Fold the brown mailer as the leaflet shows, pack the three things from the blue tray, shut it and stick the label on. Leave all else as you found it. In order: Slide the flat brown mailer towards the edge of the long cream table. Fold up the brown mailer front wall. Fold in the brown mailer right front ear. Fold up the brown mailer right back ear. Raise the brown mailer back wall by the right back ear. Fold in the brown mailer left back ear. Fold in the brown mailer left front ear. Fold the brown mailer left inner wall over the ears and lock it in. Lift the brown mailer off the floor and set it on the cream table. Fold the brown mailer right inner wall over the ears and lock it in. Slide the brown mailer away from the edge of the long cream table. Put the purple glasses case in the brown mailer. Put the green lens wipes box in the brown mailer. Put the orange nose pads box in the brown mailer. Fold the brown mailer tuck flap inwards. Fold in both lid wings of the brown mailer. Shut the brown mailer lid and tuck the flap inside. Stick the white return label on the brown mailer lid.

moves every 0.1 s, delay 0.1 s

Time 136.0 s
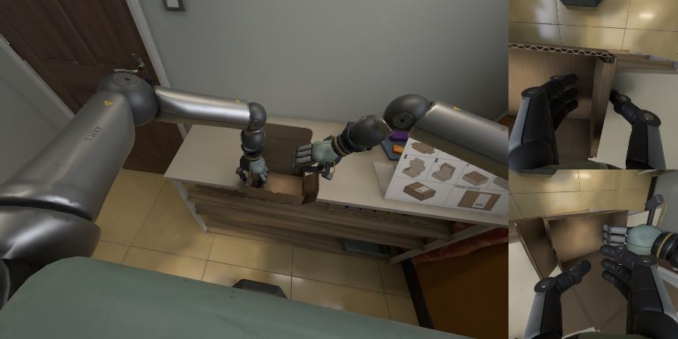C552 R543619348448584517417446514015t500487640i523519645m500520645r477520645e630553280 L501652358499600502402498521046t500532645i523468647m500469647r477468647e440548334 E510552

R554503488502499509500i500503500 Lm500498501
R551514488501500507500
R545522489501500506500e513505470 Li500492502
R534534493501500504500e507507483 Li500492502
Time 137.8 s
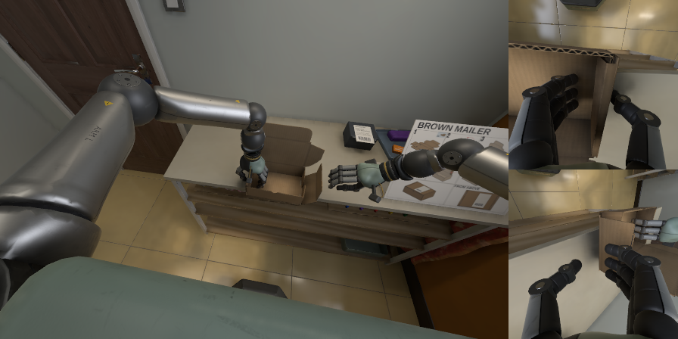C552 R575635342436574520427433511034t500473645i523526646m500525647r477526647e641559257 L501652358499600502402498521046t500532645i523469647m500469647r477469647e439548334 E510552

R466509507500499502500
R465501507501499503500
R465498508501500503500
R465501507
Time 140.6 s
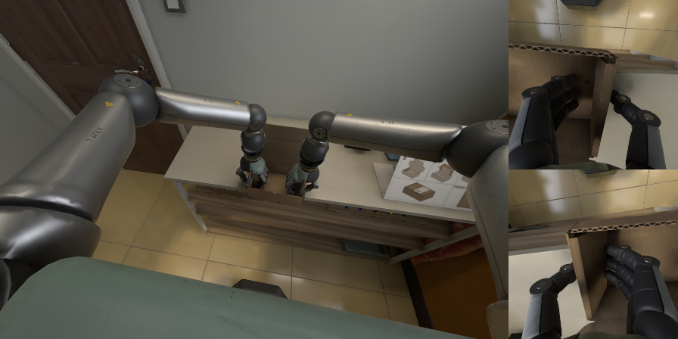C552 R546652348501600503402500521031t500475644i523525646m500524646r477524646e600553305 L501653358499600502402499521046t500532645i523469647m500469647r477470646e439549334 E510552

R502501499t500505498i500495499m500495499r500495499
R502501499t500506498i500495499m500495499r500494498
R503501499t500507498i500495499m500495499r500494498
R503500499501500502500m500495499
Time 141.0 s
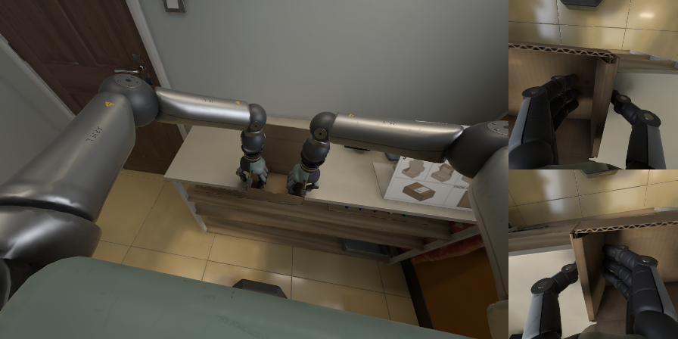C552 R547652347501600503402500521024t500479643i523521646m500521646r477521646e601553304 L501653358499600502402499521046t500532645i523469647m500469647r477470646e439549334 E510552

R503499499501500504500t500507499i500495499m500494499r500494499 Lm500502500
R503499499501500504500i500494499m500493499r500493499
R503499499501500504500t500508498i500494498r500492498 Lm500503501
R503499499501500504500t500509498i500492498m500491498r500490498
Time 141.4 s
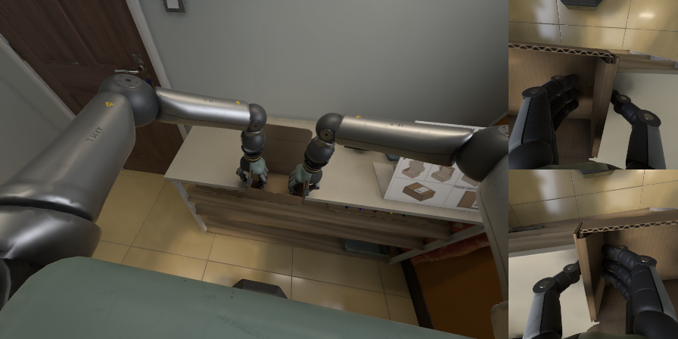C552 R548652347496600505402496521021t500481643i523521646m500520646r477520646e604554302 L501653358499600502402499521046t500532645i523469646m500469647r477470646e439549334 E510552

R503499499501500503500t500510497i500491498m500490497r500490497
R502499499501500502500r500489497 Li500493502
R502499499501500502500t500511496i500490497m500489496 Lm500503500
Rr500488496
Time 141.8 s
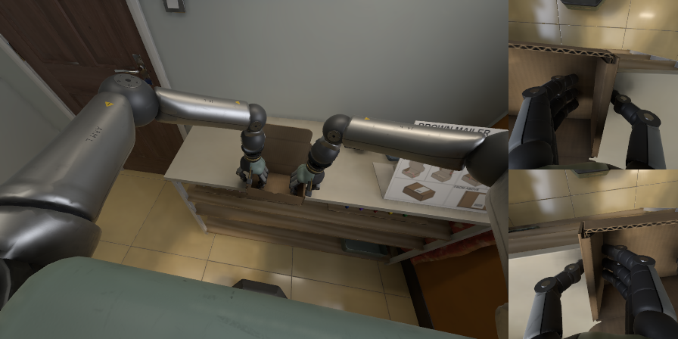C552 R548652347492599506403491520019t500483644i523520647m500520647r477519647e608554300 L501653358499600502402499521046t500532645i523469647m500469647r477470646e439549334 E510552

Rt500512495
Rt500513495i500490497m500489497 Lm500503500
hold
Rt500515494i500489496m500488496r500487495
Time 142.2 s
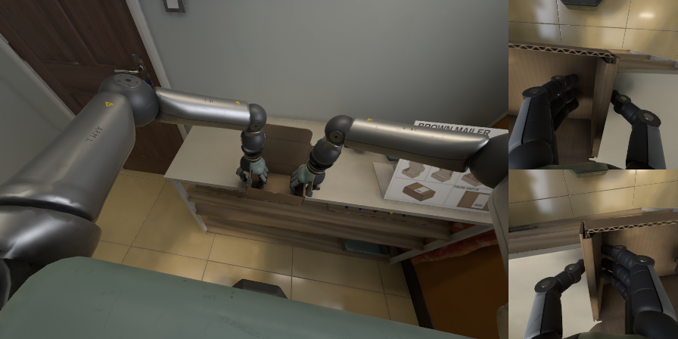C552 R548652347490599507403489520017t500483643i523518646m500518646r477518646e609554299 L501653358499600502402499521045t500532645i523470647m500469647r477470646e439549334 E510552

R501498500500500501500t500516494i500489497m500488496r500487496
R501497500501500503500
R500497500501500505500t500517493i500490497m500489496r500488496 Lm500503500
R500497499501500505500t500517492i500491497m500489496r500488496
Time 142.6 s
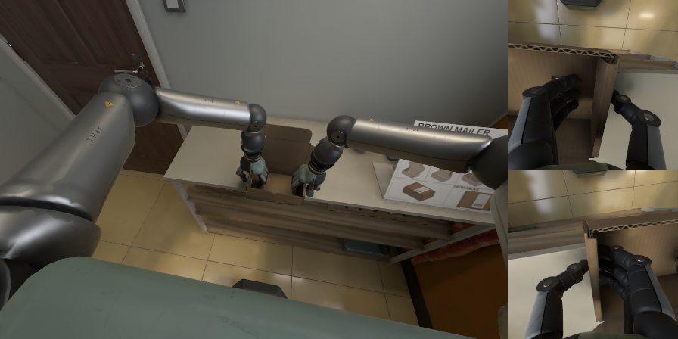C552 R549652347489599507403488520008t500487643i523513645m500513645r477513645e610555298 L501653358499600502402499521045t500532645i523470647m500469647r477470646e439549334 E510552

R499496500502500505500t500517492i500492497m500490497r500489496 Li500492502
R499496500502500504500t500518492m500490497r500489496
R499497500501500503500t500519491i500492497r500488495 Li500491502
Rt500520490i500491497m500489495
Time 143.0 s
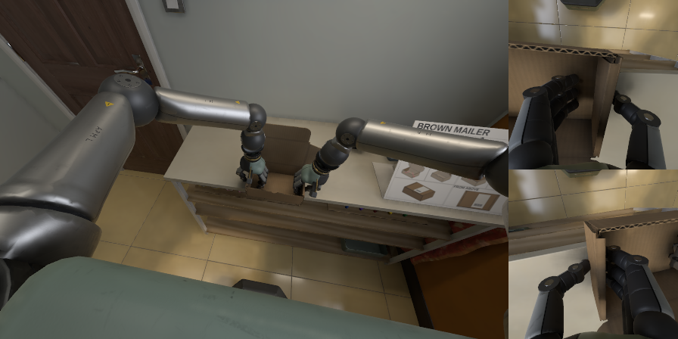C552 R549651347482598509404481520004t500489643i523510645m500510645r477510645e614556295 L501653358499600502402498521045t500532645i523470646m500470646r477470646e439548334 E510552

R498498500t500520489i500490496m500487494r500486494
hold
Rt500519491m500489496r500488495 Lr500499501
Rt500508497i500496499m500495498r500495498 Li500490503
Rt500499500i500501500m500501500r500501500 Lm500502501
hold
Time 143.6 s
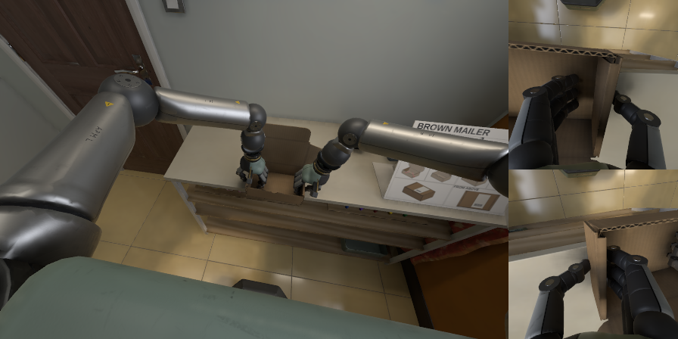C552 R549651347481598509404479520004t500488643i523510645m500510645r477511646e615556295 L501653358499600502402498521045t500532645i523470646m500470646r477470647e439548334 E510552

Rt500500499i500501500m500501500r500501500 Li500490502r500499500
Rt500501499i500501500m500501500r500501500 Lm500502500
Rt500500499i500503500m500503500r500503500
Rt500496499i500507500m500507500r500507500
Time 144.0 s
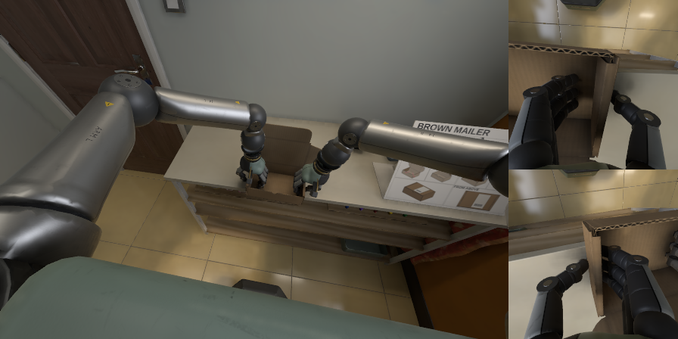C552 R549651347481598509404479520009t500485644i523511645m500512646r477512646e615556295 L501653358499600502402498521045t500532645i523470647m500470647r477469647e439549334 E510552

Rt500493500i500507501m500507501r500507500
Rt500492501i500506501m500506501r500506501 Li500490502m500502500
Rt500496501i500504501 Lr500501500
Rt500498501
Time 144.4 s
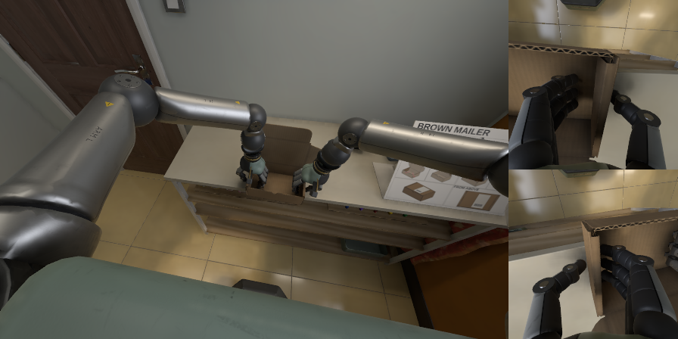C552 R549651347481598509404479520021t500479644i523518646m500518646r477519646e615556295 L501653358499600502402498521045t500532645i523470647m500469647r477469647e439549334 E510552

Rr500501500
Rm500501500
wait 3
R500500499
hold
hold
Li500490502
Li500490501r500501499
hold
R500497500t500497500i500504500m500504500r500504500
R500490499t500494500i500507500m500507500r500507500 Lm500502500
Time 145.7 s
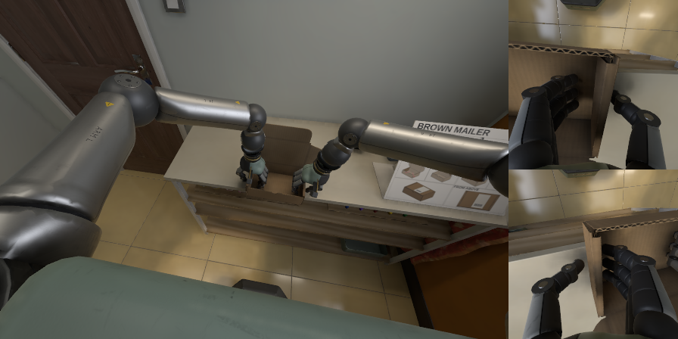C552 R549651347481598509404479520026t500477645i523520646m500521646r477521647e615556295 L501653358499600502402498521045t500532645i523469646m500469646r477470646e439549334 E510552

R500479499t500491500i500509500m500509500r500509500 Li500490502r500499501
R501464499i500507500
R499460500501499505500
R494470502502499515500e520495483
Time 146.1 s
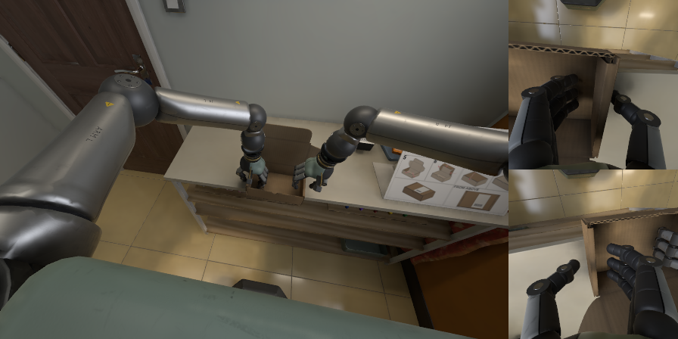C552 R549639347480597510404478520042t500469645i523529647m500529646r477529647e617551294 L501653358499600503402498521045t500532645i523469646m500469646r477470646e439549334 E510552

R491483503504499523500e527509474
R490490504505499526500e527520469
R489496504505498526500e521523473
R490501504505499523500
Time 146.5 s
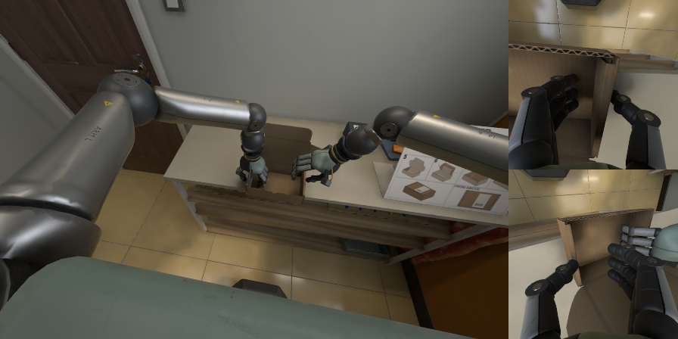C552 R544632348450585514416448516044t500468645i523530647m500530646r477530647e627553283 L501652358499600503402498521045t500532645i523469646m500469646r477470646e439548334 E510552

R492506503504499518500
R496510501502500509500 Li500490503
R498513500
R499513500 Lm500502501
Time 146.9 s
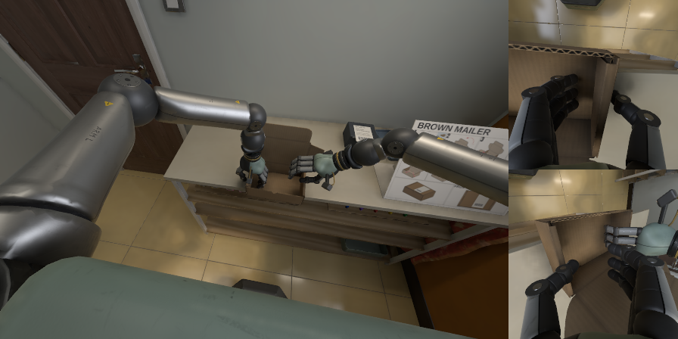C552 R541634350433572517429431513043t500469644i523530647m500530646r477530647e631561277 L501652358499600503402498521045t500532645i523469646m500469646r477470647e439548334 E510552

R500515499
R500517499t500493502 Lm500500501
R500517498t500489503 Li500491502
R500515498t500485504 Lm500499500
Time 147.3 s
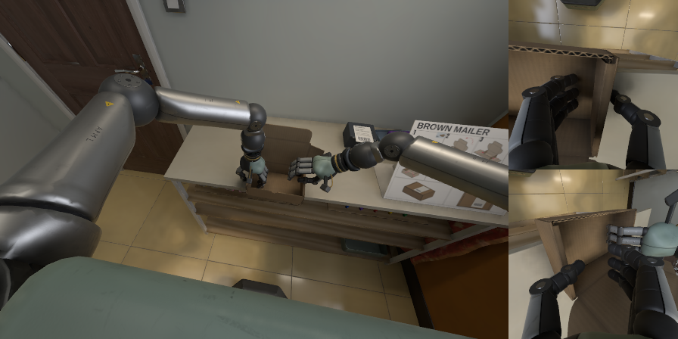C552 R541637351433572518429431512033t500479642i523530647m500530646r477530647e631563278 L501652359499600503402498520044t500532645i523469647m500471647r477469647e439548334 E510552

Rt500481504
R499514498t500478504
Rt500475504
Rt500472504
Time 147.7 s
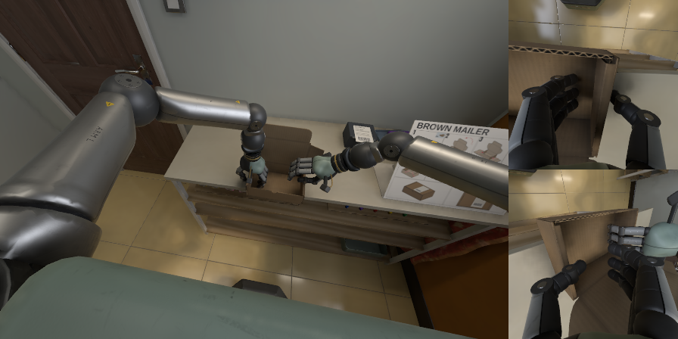C552 R542637351434573518428431512032t500480642i523530647m500530646r477530647e631563278 L501652359499600503402498520044t500532645i523469647m500470647r477469647e440549335 E510552

Rt500470504
Rt500469504 Li500492502m500498500
R500516498t500467504 L499505499
R501518498t500466503 L499500499
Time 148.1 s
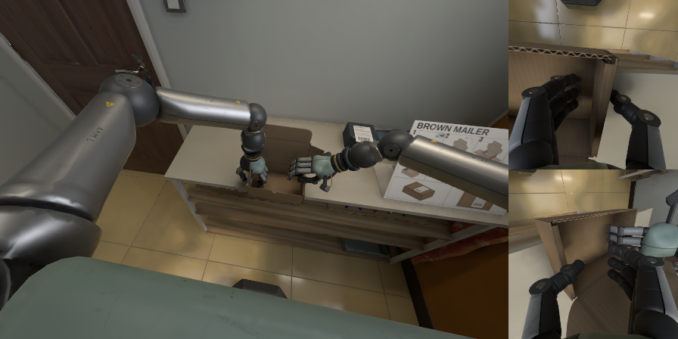C551 R541636351434573518428432512035t500477643i523530647m500530646r477530647e631563278 L501652359499600503402498520045t500532645i523468647m500470647r477469647e440549335 E510552

R501520498t500465502 L499487498
R501521498t500464501 L500472499i500495501m500501500e496479500
Rt500462501 L500458501500500499500i500504499e493466498
Rt500461501 L501451500499500496500i500507498e488465496
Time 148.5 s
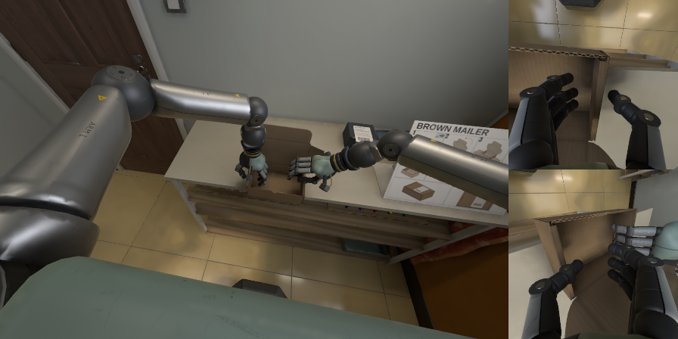C551 R541637351434573518428432512037t500475644i523530647m500530646r477530647e630563279 L501645359498600503402497521045t500532645i523462648m500469647r477469647e439545335 E510552

Rt500461500 L502464500498501489500e469482494
Rt500460500 L504484501496501480500i500504499e452502492
Rt500460499 L504495502494501474500e443518489
R502523498t500460499 L505497502494501472500e446529486
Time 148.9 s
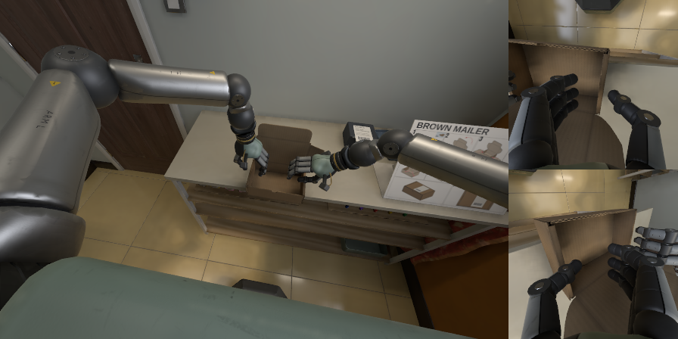C551 R541635351434573518428432512039t500473644i523530647m500530646r477530647e630562279 L502631358519598499404519521045t500532645i523469647m500470647r477469647e427536333 E510552

L505499502494501473500
Rt500461499 L506499502495500473500
L506503502495500475500
L505507502496501478500
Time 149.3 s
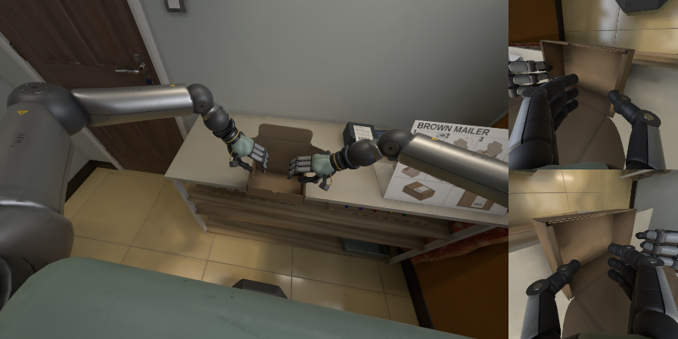C551 R541635351435574518427433512041t500471644i523530647m500530646r477530647e631562279 L506629358556583491420556519045t500532645i523469647m500470647r477469647e407548326 E510552

Rt500461499 L504511502498500486500
L502514501
L502514500
L501515501
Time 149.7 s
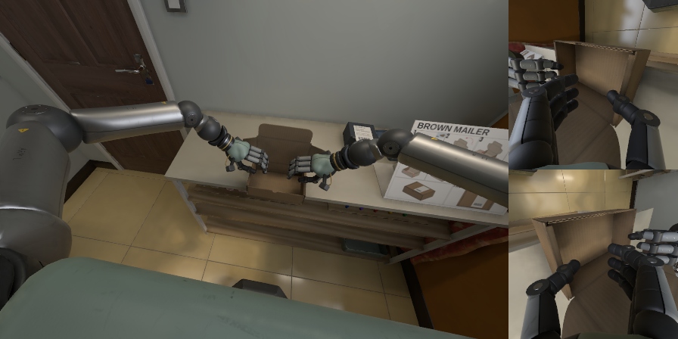C551 R541635351435574518427433512042t500470644i523530647m500530646r477530647e631562279 L508633358569572489430570518042t500529644i523469647m500470647r477469647e400557322 E510552

Rt500461498 L500518501t500505501
L500519500t500509502
L500518500t500514503
Lt500519504
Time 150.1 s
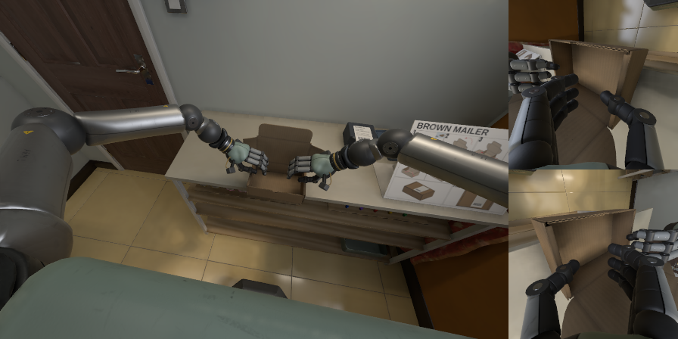C551 R541635352435574518427432512043t500469644i523530647m500530646r477530647e631562280 L507635359569572490430569518032t500519641i523469647m500470647r477469647e401559323 E510552

Lt500523505
Lt500526505
Lt500529505
Lt500531505
Lt500533505
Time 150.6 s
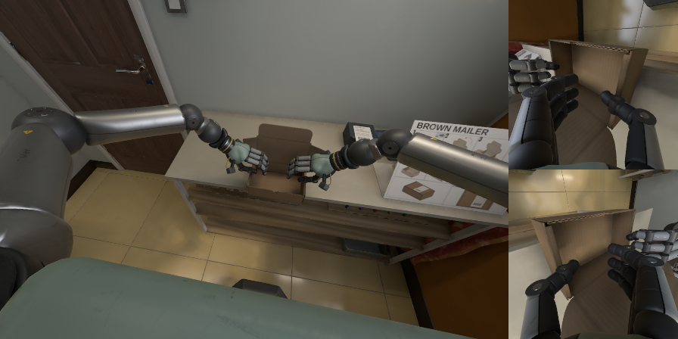C551 R541635352435573519427432512043t500469644i523530647m500530646r477530647e631562280 L507635359568572490430569519033t500520642i523469647m500470647r477469647e401558323 E510552

R506521497 L500513500t500535504
R507511497 L499506500t500536503
R508505501498500503500 L499503505t500536502e501497501
R511506509 L499504513t500534500
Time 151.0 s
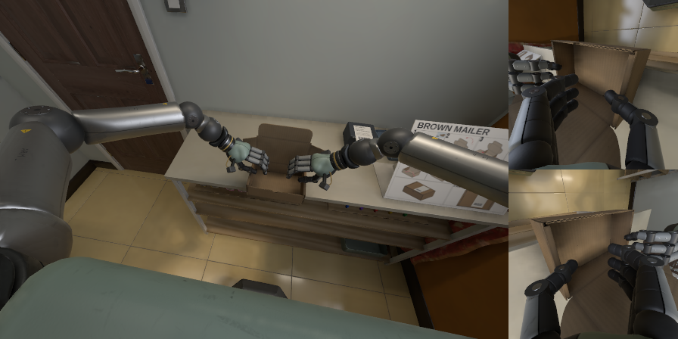C552 R540634351434573517428432511047t500465645i523530647m500530646r477530647e631562279 L508633358568572489430569518041t500528645i523469647m500470647r477469647e401558322 E510552

R514508520499500501500t500469497 L499507522499499500500t500532499
R515509528t500472497 L499509529t500530498
R515510532499499500500t500475497 L498509534499498501500
R515510533t500477498e483496520 L498510535
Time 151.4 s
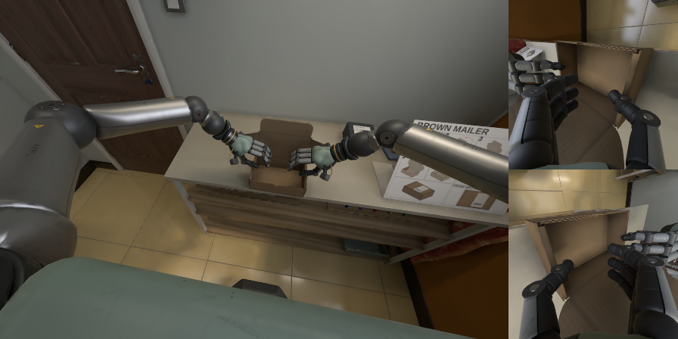C551 R542633361432571516430430511053t500460646i523530647m500530646r477530647e627562283 L511632367570571488431570518046t500533646i523469647m500470647r477469647e405557325 E510552

R516510533t500479498 L498510535500497502500
R516510533500500498500t500481498 L498510535
R515510533499499498500t500483499 L498510535t500527498
R515510534t500484499 L498510535500498502500
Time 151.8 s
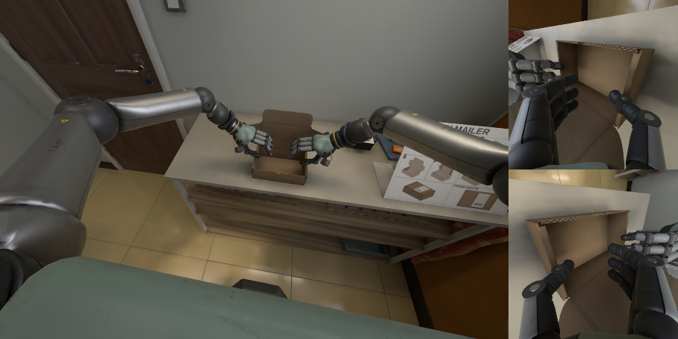C552 R545633374431571515430430510051t500461646i523530647m500530646r477530647e619560292 L513632381570571489431571516047t500534646i523469647m500470647r477469647e416557329 E510552

R514509528t500484500 L497509529t500526498
R511509513t500485500 L494509516t500525499
Rt500485500 Lt500524499
R508508499t500485500 L492509502t500523499
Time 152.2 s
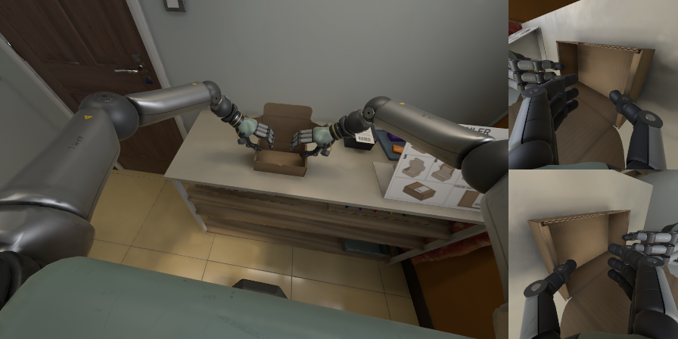C552 R547634383431571514429430510048t500465645i523530647m500530646r477530647e609558299 L515632389570571489431570515047t500534645i523469647m500470647r477469647e426556332 E510552

Rt500486500 Lt500522499
R506505499t500481499i500505500m500505500r500505500 L493507502t500505501i500503500m500503500r500504500
R502499499t500476498i500508500m500508500r500508500 L496502501t500497501i500505500m500505500r500505500
R501490498500500499500t500472497i500511500m500511500r500511500 L498492500500499501500t500497501i500505500m500505500r500506500
R503477497500499499500t500474497i500508500 L500477498t500496500i500505500m500505500r500505500
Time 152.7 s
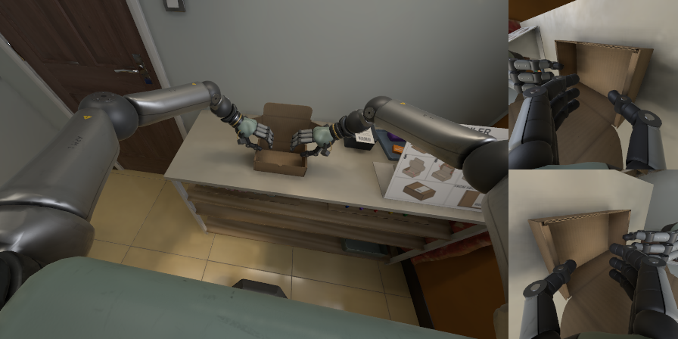C552 R547633383431571514429430510054t500462645i523534647m500534646r477534647e609558299 L514632389569572490430570515041t500531645i523472647m500472647r477472647e426556331 E510552

R508470492501495496500 L494469495504504500500t500495500
R518475483504486490500t500507501 L481472490510512501500t500495500e486475496
R527484477506479485500t500515502 L468480488514519502500t500493498i500503499m500504499r500504499
R531490477506477483500t500516502 L462487488516522502500t500499500i500501500m500501500r500501500
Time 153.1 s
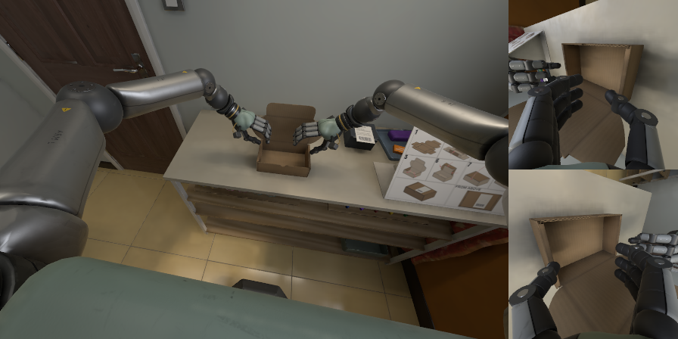C552 R551624379436576510424435501084t500440643i523542647m500542646r477542647e611549297 L510622387568573490431568525032t500527645i523476646m500477647r477477647e419549329 E510552

R532493477505477482500 L460492488517523502500t500499500
R531494477505477482500 L461493488518524502500m500499500r500499500
R532494476506476482500t500503500e494468498 L461492487518524502500m500499500r500499500
R532494476506477483500e497470495 L461491486518523502500
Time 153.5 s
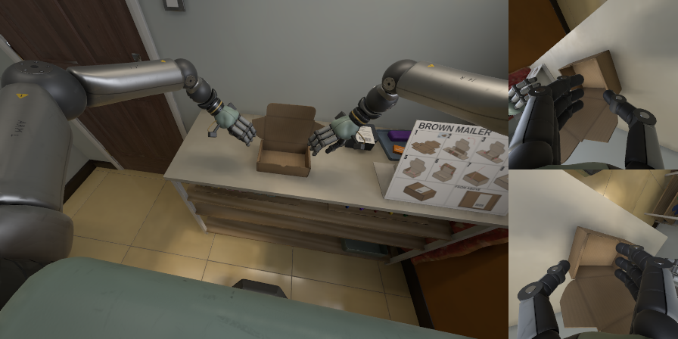C552 R565620369455589499415457468069t500455645i523542647m500542646r477542647e611535296 L493618382561578487444554562029t500525645i523477646m500478646r477478647e409539325 E510552

R532493475506477483500 L460491486518524503500
R531494475505477482500 L461492486518524503500
R532495476505477482500e505485490 L462493487517523502500
R532494476506477483500 L460493487517524502500e479493484
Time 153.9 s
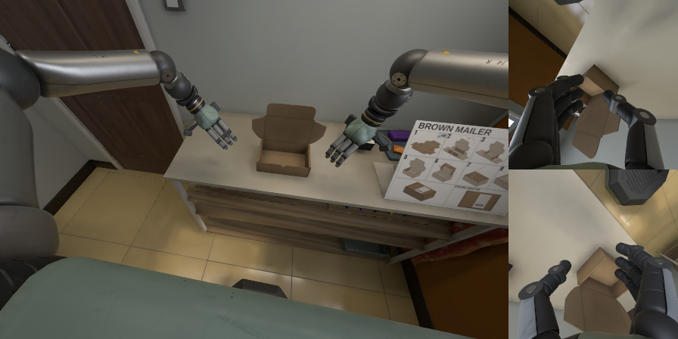C552 R580618360480598496425482437068t500456645i523542647m500542646r477542647e612522292 L476615377554583489470532590029t500524645i523477646m500477646r477477647e400530319 E510552

R526495480505482486500 L468493489514519502500e482500487
R513497489502490493500 L484496493507510501500e492502495
R503500497500497498500 L497499498502503501500
hold
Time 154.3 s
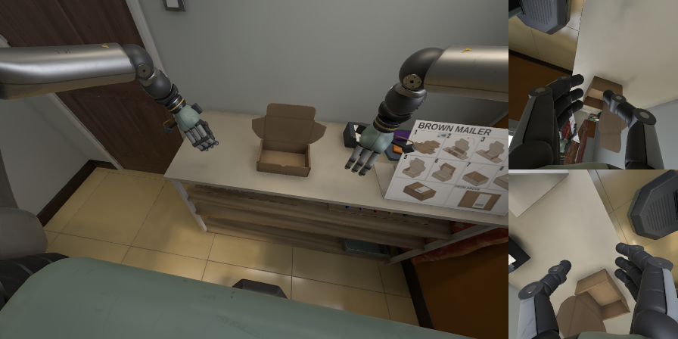C552 R591616352500600500442500418068t500456645i523542647m500542646r477542647e617517287 L463612373550586492494513599029t500524645i523477646m500477646r477477647e392528313 E510552

hold
hold
R499498497
R499498497 L500498497
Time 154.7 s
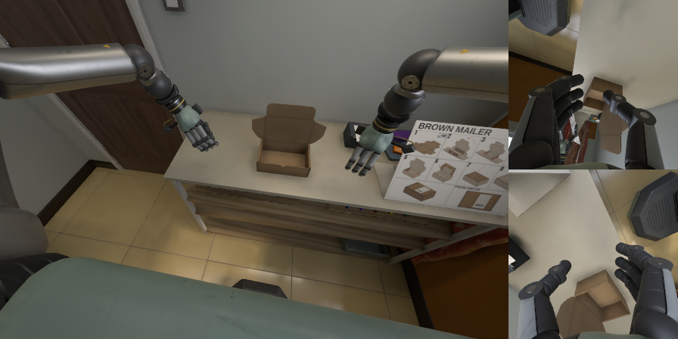C552 R591617352500600500442500418068t500456645i523542647m500542646r477542647e616517286 L463613373549587491494513599029t500524645i523477646m500477646r477477647e392528312 E510552

R500498498
hold
hold
hold
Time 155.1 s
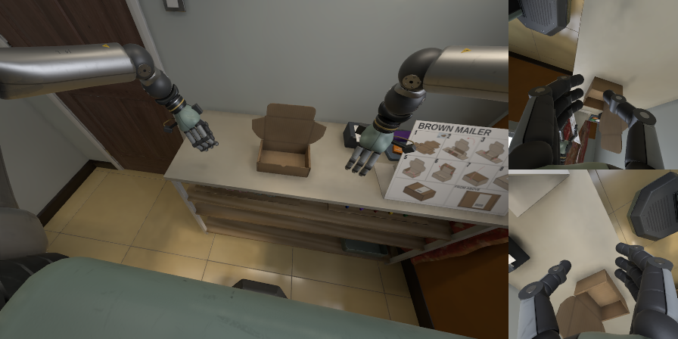C552 R591616352500600500442500418068t500456645i523542647m500542646r477542647e616517286 L463613373549587492494513599029t500524645i523477646m500477646r477477647e392528312 E510552

R500500498
B501495504
B504486511
B508475520
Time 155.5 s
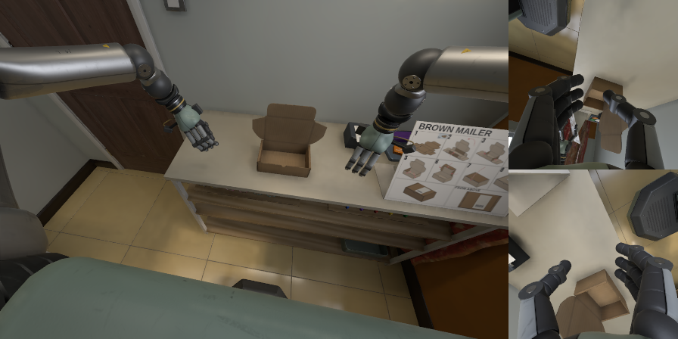C552 R591616352500600500442500418068t500456645i523542647m500542646r477542647e617517286 L463613373550586492494513599029t500524645i523477646m500477646r477477647e392528313 E510552

B511465528
L504499499 B514455536
B517448542
B519443546
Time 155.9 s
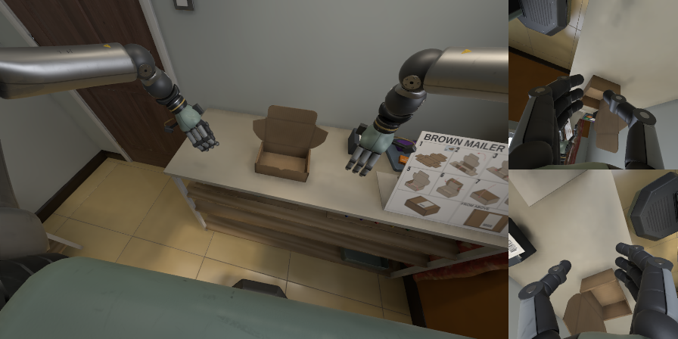C552 R591616352500600500442500418068t500456645i523542647m500542646r477542647e615517284 L464613373549587491494513599029t500524645i523477646m500477646r477477647e391528314 E510552

B520441549
B521437552
B520438551
B520439550
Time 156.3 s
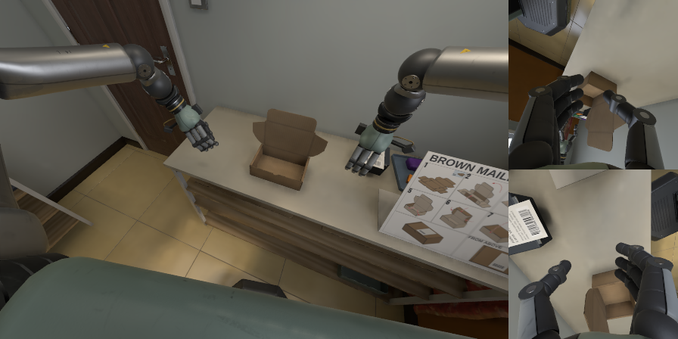C552 R591616352500600500442500418068t500456645i523542647m500542646r477542647e614517284 L463613373549587492494513599029t500524645i523477646m500477646r477477647e390528314 E510552

B519444546
B517449541
B514455537
B511464530
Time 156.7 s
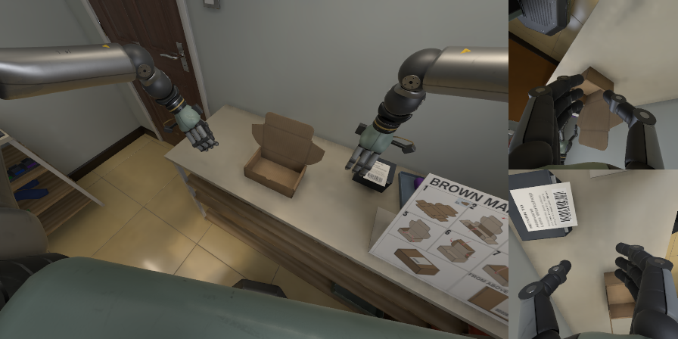C552 R590616352500600500442500418068t500456645i523542647m500542646r477542647e614517284 L463613373549587492494513599029t500524645i523477646m500477646r477477647e390528314 E510552

B508474522
B505485512
hold
hold
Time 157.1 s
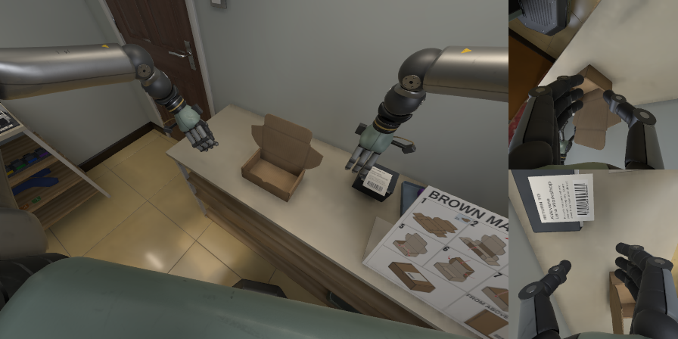C552 R590616352500600500442500418068t500456645i523542647m500542646r477542647e615517286 L463613373549587492494513599029t500524645i523477646m500477646r477477647e390528312 E510552

hold
hold
hold
hold
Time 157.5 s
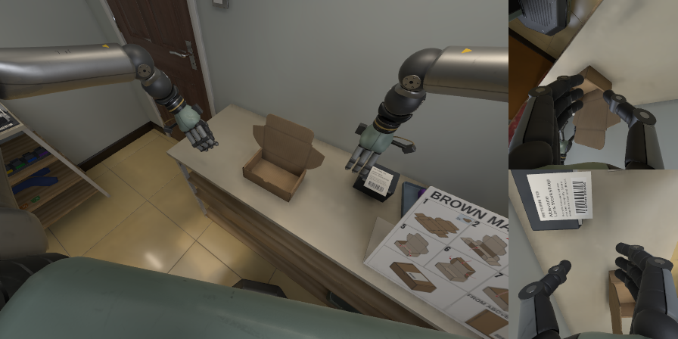C552 R591616352500600500442500418068t500456645i523542647m500542646r477542647e617517286 L463613373549587492494513599029t500524645i523477646m500477646r477477647e392528312 E510552

hold
hold
hold
R522500499
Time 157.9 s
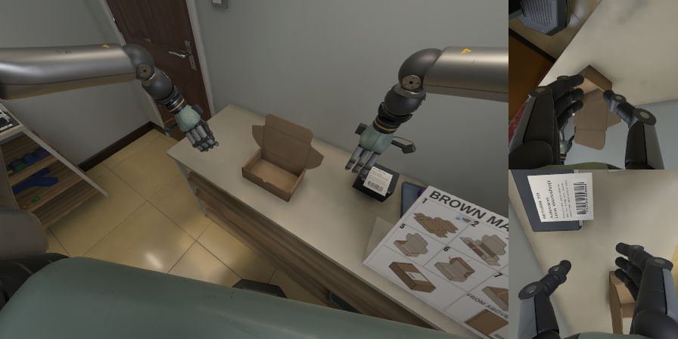C552 R591616352500600500442500418068t500456645i523542647m500542646r477542647e616517286 L463613373549587491494513599029t500524645i523477646m500477646r477477647e391528312 E510552

R545502500
R555503500e514512492
R555503498e513513493
R553503495
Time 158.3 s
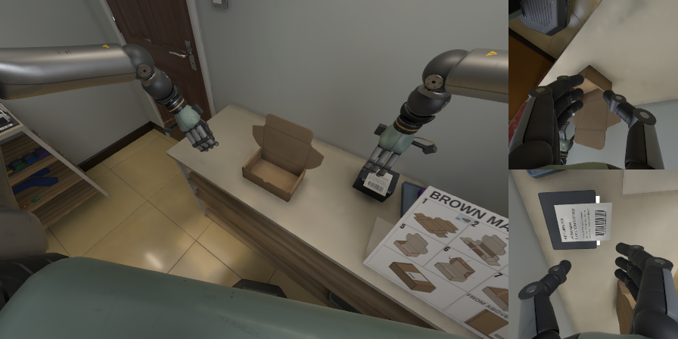C552 R609617352500600500442500418068t500456645i523542647m500542646r477542647e621520283 L463613373549587492494513599029t500524645i523477646m500477646r477477647e391528312 E510552

R551502492500499499500
R550502487500498499500
R549502483e514512487
R549503479501498500500e515512485
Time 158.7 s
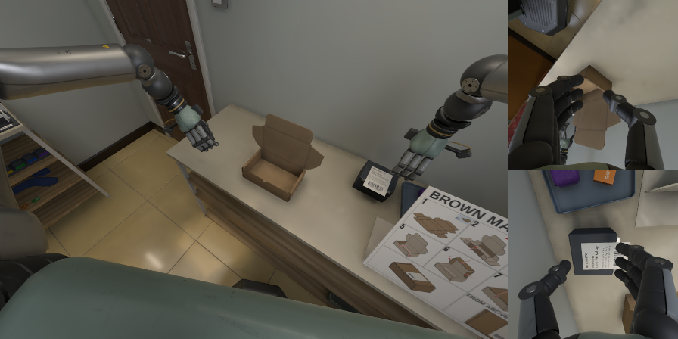C552 R631619348500600500444500417068t500456645i523542647m500542646r477542647e627523278 L463613373549587492494513599029t500524645i523477646m500477646r477477647e391528312 E510552

R548504476500498500500e513508484
R546503475500497499500
R546503474500497499500
R544503474500498500500e509511489
